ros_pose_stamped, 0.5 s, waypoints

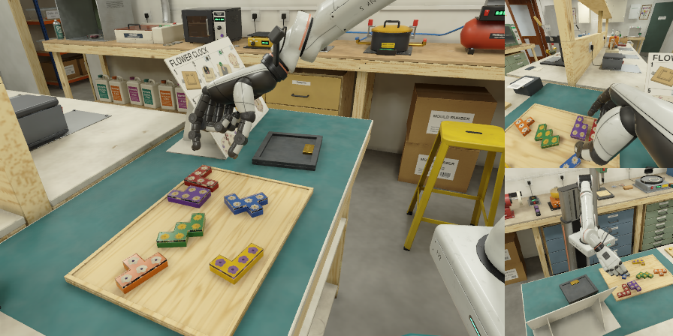R 637 -153 129, 19 54 -82, 95 -31 2, 43, tips 22 22 176, 21 111 178, 9 62 105, -14 57 94, -31 56 85. Camera 468 472 424, 13 -87 -48, -99 -13 -3
pose: {position: {x: 0.6369, y: -0.1535, z: 0.1293}, orientation: {x: -0.772, y: -0.561, z: -0.246, w: 0.169}}
gripper: {position: 0.0434}
thumb: {thumb_x: 0.0216, thumb_y: 0.0219, thumb_z: 0.1764}
index: {index_x: 0.0210, index_y: 0.1115, index_z: 0.1778}
middle: {middle_x: 0.0086, middle_y: 0.0618, middle_z: 0.1052}
ring: {ring_x: -0.0139, ring_y: 0.0570, ring_z: 0.0938}
little: {little_x: -0.0305, little_y: 0.0557, little_z: 0.0847}

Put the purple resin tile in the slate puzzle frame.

pose: {position: {x: 0.6660, y: -0.1337, z: 0.0774}, orientation: {x: -0.754, y: -0.583, z: -0.237, w: 0.188}}
gripper: {position: 0.0435}
thumb: {thumb_x: 0.0216, thumb_y: 0.0218, thumb_z: 0.1764}
middle: {middle_x: 0.0086, middle_y: 0.0618, middle_z: 0.1053}
ring: {ring_x: -0.0147, ring_y: 0.0571, ring_z: 0.0939}
little: {little_x: -0.0294, little_y: 0.0557, little_z: 0.0846}
